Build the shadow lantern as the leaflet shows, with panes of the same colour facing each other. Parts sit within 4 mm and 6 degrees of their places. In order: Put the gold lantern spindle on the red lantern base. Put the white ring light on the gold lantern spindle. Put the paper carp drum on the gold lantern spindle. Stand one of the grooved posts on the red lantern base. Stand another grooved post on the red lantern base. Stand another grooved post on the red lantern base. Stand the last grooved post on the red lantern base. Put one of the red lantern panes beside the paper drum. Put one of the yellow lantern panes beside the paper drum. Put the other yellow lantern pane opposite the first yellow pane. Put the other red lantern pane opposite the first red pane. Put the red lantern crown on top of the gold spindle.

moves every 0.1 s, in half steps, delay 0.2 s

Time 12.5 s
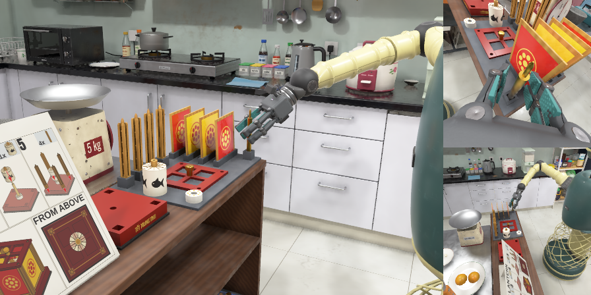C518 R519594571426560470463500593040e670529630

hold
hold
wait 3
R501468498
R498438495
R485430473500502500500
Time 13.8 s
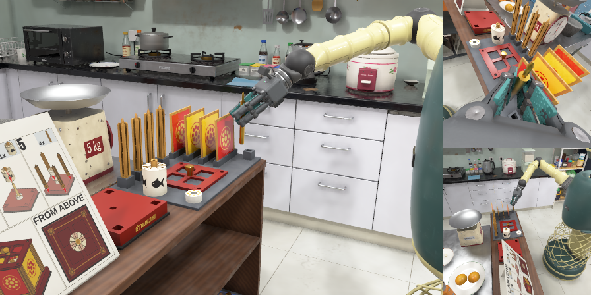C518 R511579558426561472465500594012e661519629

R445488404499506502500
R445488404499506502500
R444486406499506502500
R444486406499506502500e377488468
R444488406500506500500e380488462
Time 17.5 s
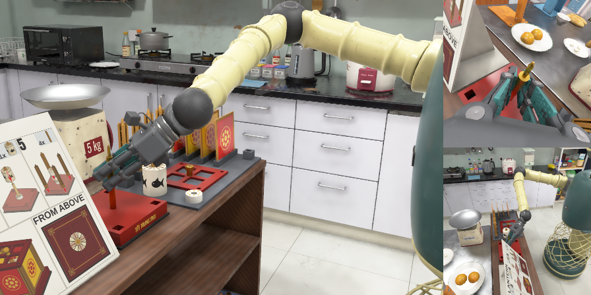C518 R439590471422561485481500598012e545515575

R500520500
R501524498
R501520498500500500528
R501512498
hold
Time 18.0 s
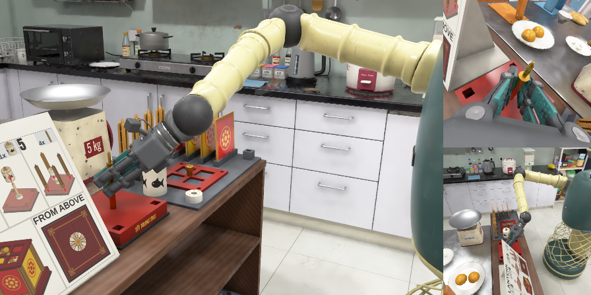C518 R439594471422561485481500598012e545517575

hold
hold
hold
hold
hold
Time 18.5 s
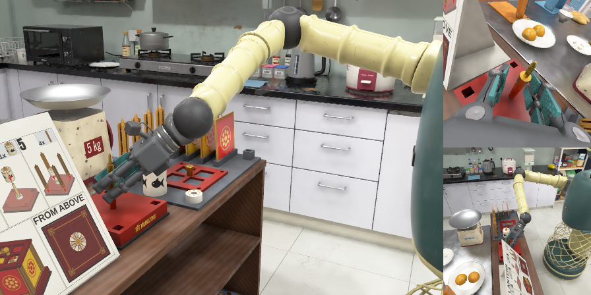C518 R439595471422561485481500598040e544519575

hold
R524482505
R551462511e529478531
R571448517
R580448520500498500503
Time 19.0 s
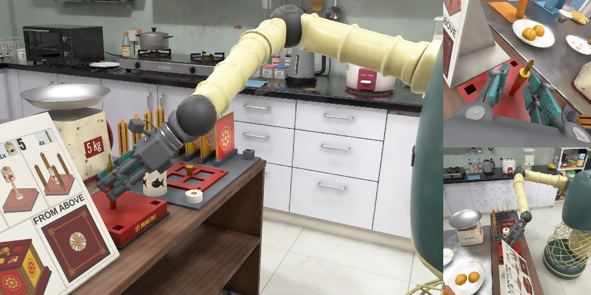C518 R442593472422561485481500598040e545517576

R585454524500494500500
R588464532500492500504
R588478545500488500500
R584498554500484500506
R578518560500480500500
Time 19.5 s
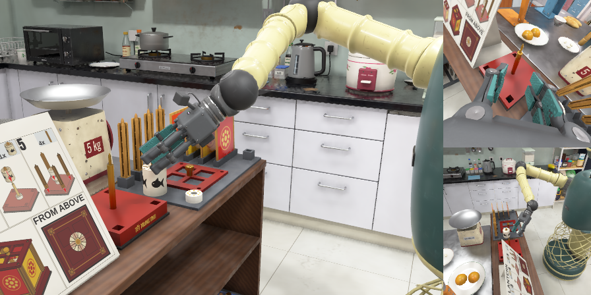C518 R465581479422560481477500597047e560509590

R570534564500476500504
R562542562500476500500
R552544554498480499500
R530542533498488499500
R508536512500494500500
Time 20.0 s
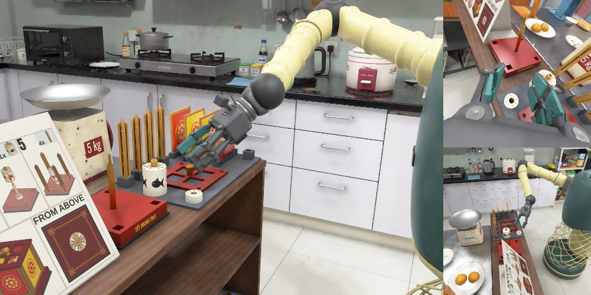C518 R484587495427559467458500591057e584512610

R498520499
hold
hold
R500500500
hold
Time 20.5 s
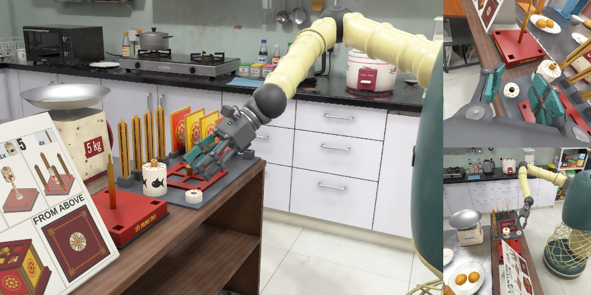C518 R487593498428559463455500589057e589517615

hold
R495520496500500500496
R490540494500500500495
R483550493
R485548494
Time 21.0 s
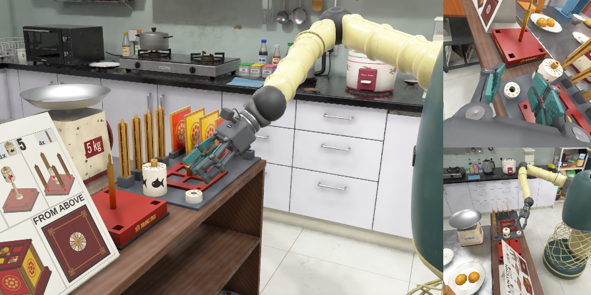C518 R486596498428559463454500589053e588519615

R490540494
R491528495
R495514496
R501504498
hold
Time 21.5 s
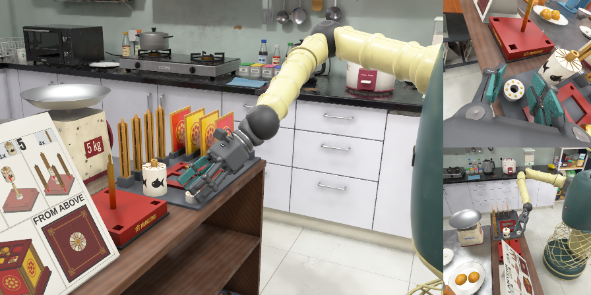C518 R483607496428559463454500589052e583529614

R500500500500500500460
R498500499500500500460
R500500500500500500460
R501500498500500500490
R501500498500500500490
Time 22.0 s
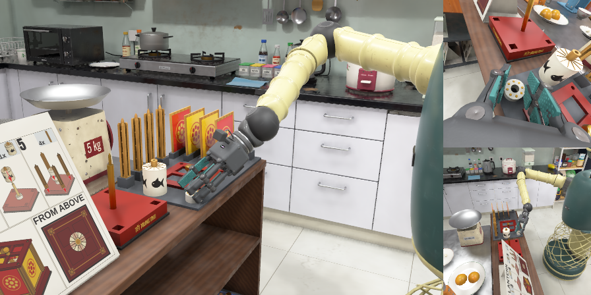C518 R483607496428559463454500589036e583530613

R500500500500500500490
hold
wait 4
R499470497
R495438496
R487418490501502498500
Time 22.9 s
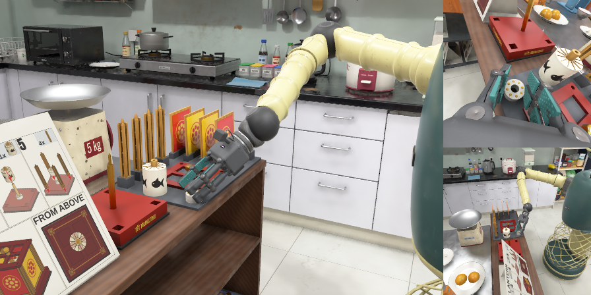C518 R483607496428559463454500589036e583530614

R476412484501506498500
R460414476500508500500
R446420468500510500500
R435428462500512500500
R429430457502514501500
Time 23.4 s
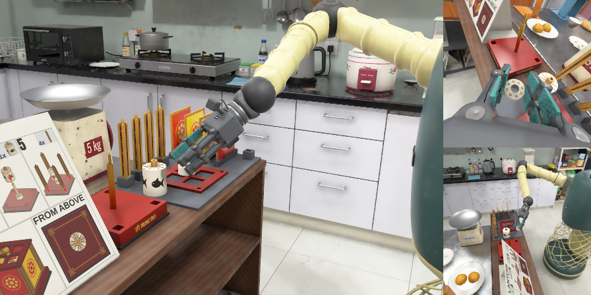C518 R477587493427559466458501591036e581511608

R427432457502516501500
R429434457499516502500e449464437
R429432457499514502500e453468439
R429434457500514500500
R430436458499514502500
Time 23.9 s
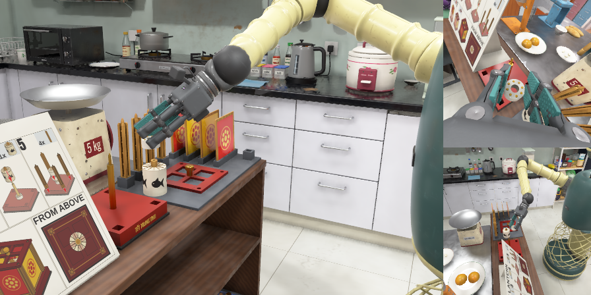C518 R458567482423559476470500595036e567497591

R440448462501512503500
R460480476501508503500
R478510489499504502500
R493516497
R498506499500500500500
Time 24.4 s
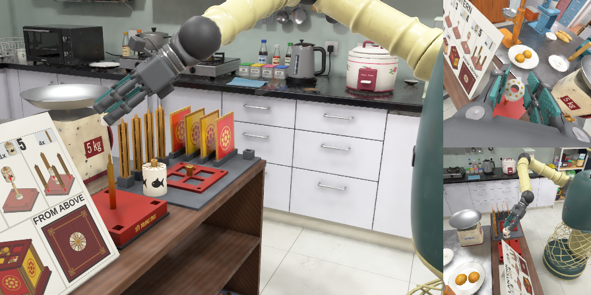C518 R441554472421559485481500598036e556489574

hold
hold
R501530503
R501558503
R500568500
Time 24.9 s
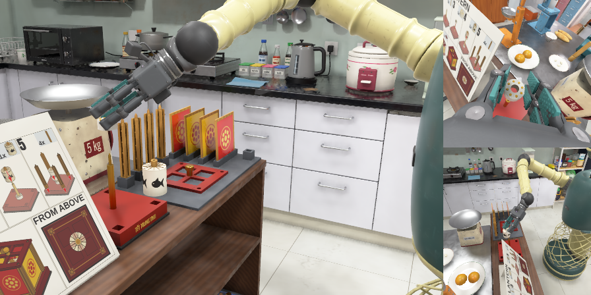C518 R440556471421559485481500598036e555490574

R500566500
R500556500
R500544500
R501532498
R503524499
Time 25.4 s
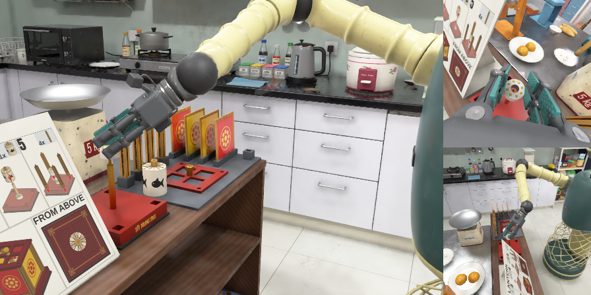C518 R440572472421559485481500598036e551500575

R500512500
hold
hold
hold
R500522500
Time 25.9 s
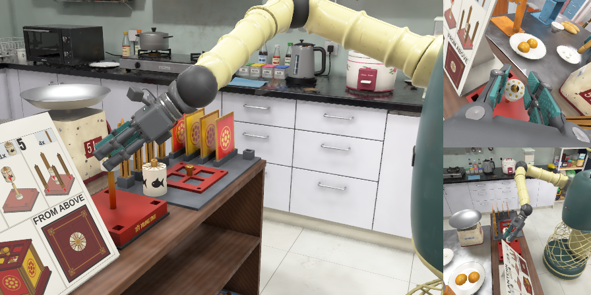C518 R440578472421559485481500598036e549504575

R500548500
R500562500
R500562500
R502562501
R500560500
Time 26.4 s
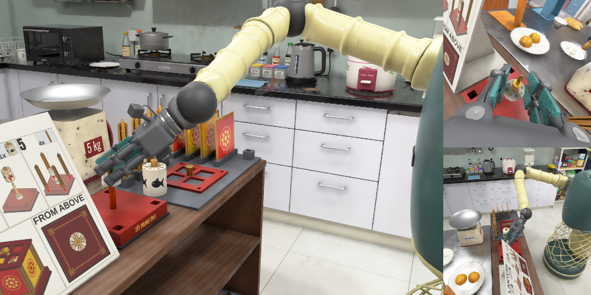C518 R440588472421559485481500598036e547510575

R500548500
R501536498500500500518
R500516500
hold
hold
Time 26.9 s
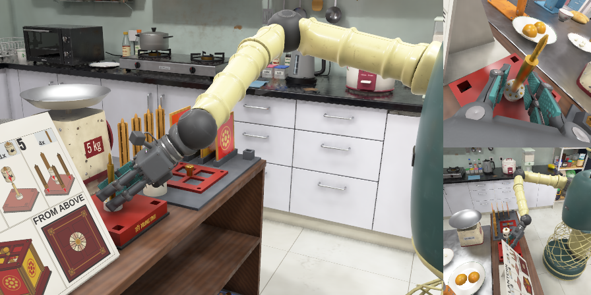C518 R440601471421559485481500598044e544521576

hold
hold
R525482503
R550464509
R571450517
R579446524500502500503
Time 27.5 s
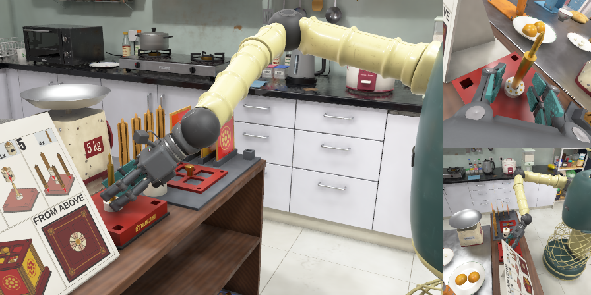C518 R444599472421559485481500598054e545520577

R579450533
R577456545500502500508
R570468562
R560484577500502500507
R545500588500502500500
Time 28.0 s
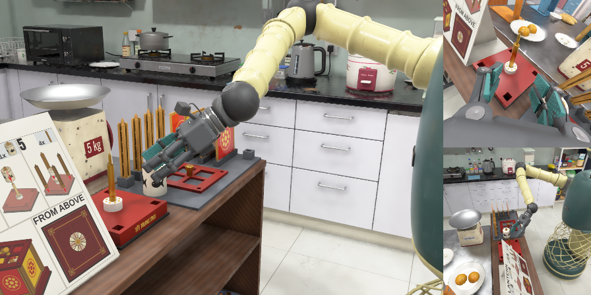C518 R465586482420558486483500598064e559510590

R533512592500502500506
R525520589500504500500
R518522580
R500524549500502500500
R484520519
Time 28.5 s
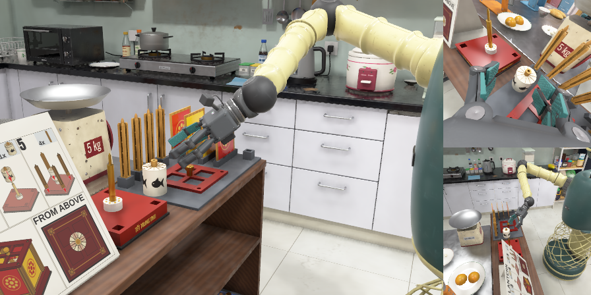C518 R475587506419558488485500599077e580511607

R484512502
hold
hold
hold
R475518497
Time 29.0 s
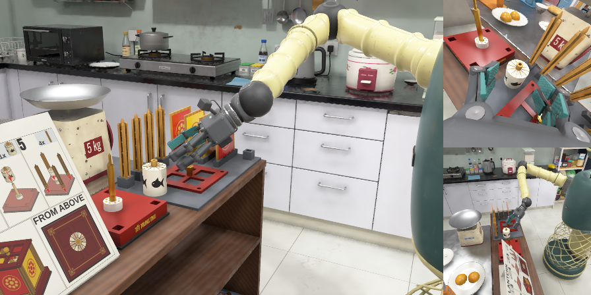C518 R473591510419558488485500599077e583515610

R453534495
R443542491
R445536492
R454532491
R464524494
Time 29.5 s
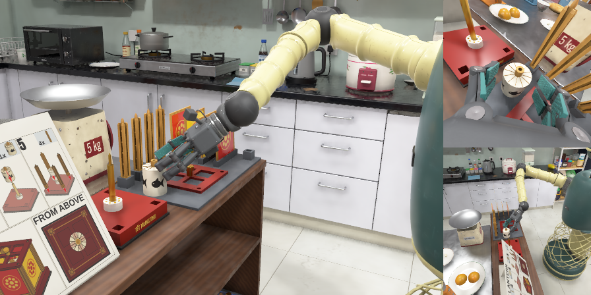C518 R463598509420558488485500599077e576518607

R480514496
hold
hold
R500500500499500502477
hold
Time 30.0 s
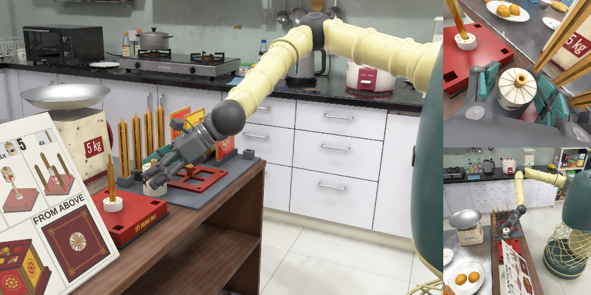C518 R457602508419558488486500599077e570522604

hold
hold
hold
hold
R501470498
R498440495
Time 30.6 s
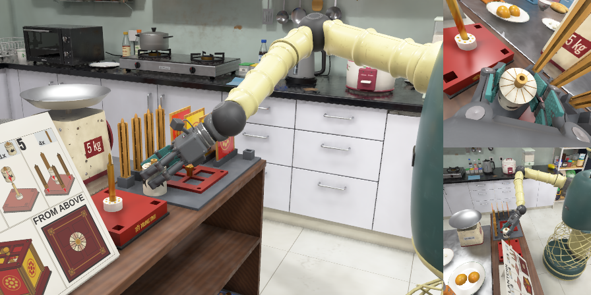C518 R457603508419557488485501599056e571523604

R493420484
R487416472
R479418455503498499500
R471426442
R465434429500498500500
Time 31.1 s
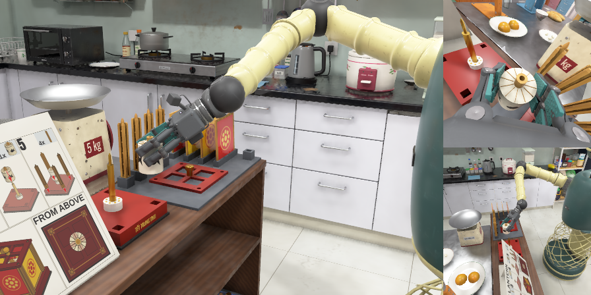C518 R455585504419557488485500599056e571511601

R463438424
R462440421500498500500
R462442421500496500500
R463444424
R468456434
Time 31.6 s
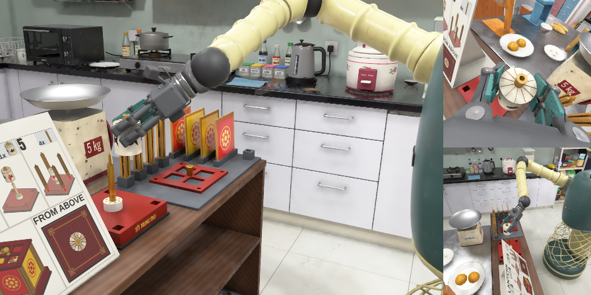C518 R445567484419558486483500599056e561497585

R481486456
R492512477499498502500
R498516495
hold
R501500498
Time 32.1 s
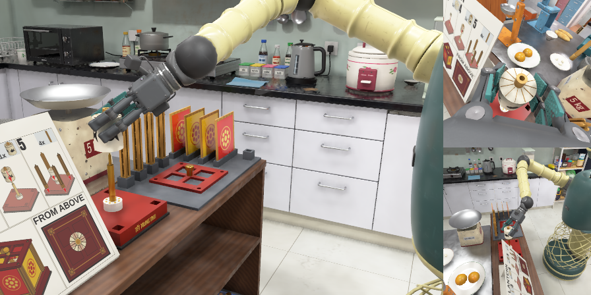C518 R439562471420557485482500598056e553493573

hold
R500504500
R500524500
R502548501
R500566500
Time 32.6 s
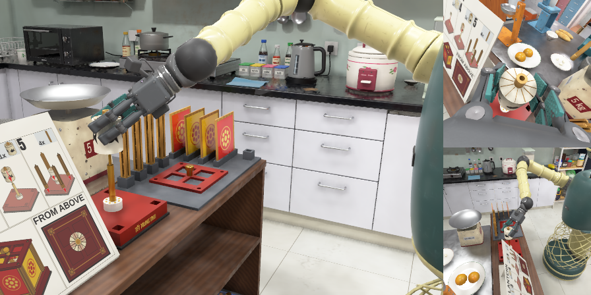C518 R439563471419557485482500598056e553494573

R500568500502500501500
R501556498
R501540498
R502526501
R502520501
